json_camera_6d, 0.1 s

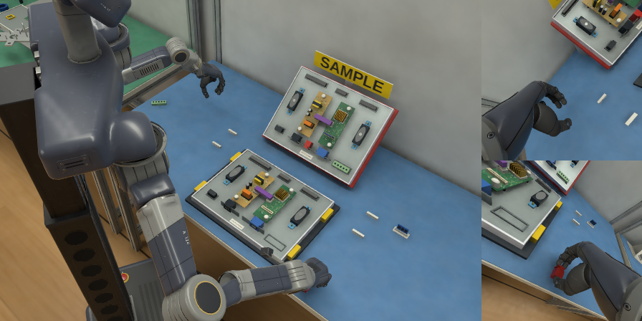R 185 346 1254, -1 69 73, 69 -52 50, 23, tips 15 30 124, 24 68 125, 7 67 125, -9 40 59, -21 39 53. L -104 -249 1639, -1 69 73, -85 38 -37, 30, tips 15 -25 125, 23 -69 125, 7 -69 126, -10 -40 66, -21 -39 59. Base. Camera 1978, 1 -68 -73
{"right": {"position": [0.185, 0.346, 1.254], "rotation": [-0.725, -0.504, 0.469, 0.689, -0.525, 0.500], "gripper": 0.023, "thumb": [0.015, 0.030, 0.124], "index": [0.024, 0.068, 0.125], "middle": [0.007, 0.067, 0.125], "ring": [-0.009, 0.040, 0.059], "little": [-0.021, 0.039, 0.053]}, "left": {"position": [-0.104, -0.249, 1.639], "rotation": [0.528, 0.622, -0.578, -0.849, 0.379, -0.368], "gripper": 0.030, "thumb": [0.015, -0.025, 0.125], "index": [0.023, -0.069, 0.125], "middle": [0.007, -0.069, 0.126], "ring": [-0.010, -0.040, 0.066], "little": [-0.021, -0.039, 0.059]}, "base": [0.000, 0.000, 0.000]}

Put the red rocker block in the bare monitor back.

{"right": {"position": [0.185, 0.332, 1.240], "rotation": [-0.725, -0.504, 0.469, 0.689, -0.525, 0.501], "gripper": 0.008, "thumb": [0.016, 0.046, 0.119], "index": [0.023, 0.060, 0.123], "middle": [0.006, 0.058, 0.122], "ring": [-0.009, 0.041, 0.058], "little": [-0.021, 0.040, 0.052]}, "left": {"position": [-0.104, -0.250, 1.639], "rotation": [0.528, 0.621, -0.579, -0.849, 0.379, -0.368], "gripper": 0.030, "thumb": [0.015, -0.025, 0.125], "index": [0.023, -0.069, 0.125], "middle": [0.007, -0.069, 0.126], "ring": [-0.010, -0.040, 0.066], "little": [-0.021, -0.039, 0.059]}, "base": [0.000, 0.000, 0.000]}
